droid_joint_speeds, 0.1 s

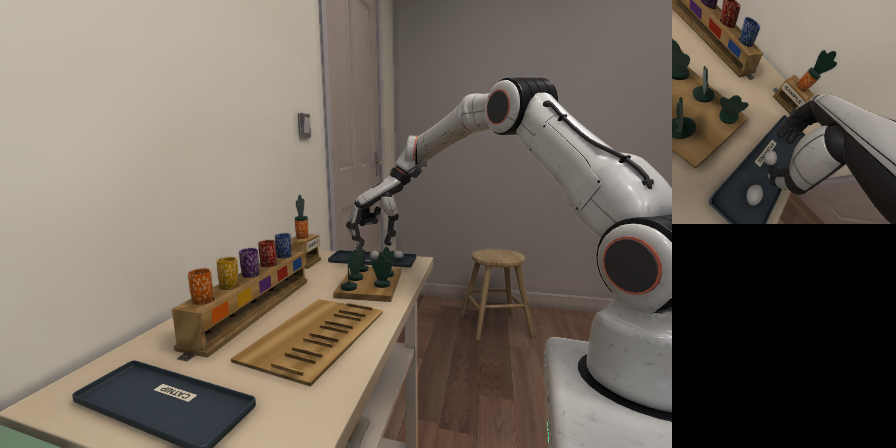R joints 48 45 62 18 75 -103, 634 -443 830, 0 0 -100, 94 33 0, 59, tips 21 26 176, 34 107 178, 9 106 178, -14 57 94, -30 55 85. Torso joints 356. Base. Camera 227 621 1103, 44 -88 -19, -90 -44 -4

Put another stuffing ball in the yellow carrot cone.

[0.01, -0.01, 0.06, 0.03, -0.04, -0.03, 0.59, 0.000, 0.019, 0.000, 0.000, -0.025, 0.005, 0.000, -0.030, 0.001, 0.000, 0.000, 0.000, 0.000, 0.000, 0.000, 0.000, 0.000, 0.000, 0.00]
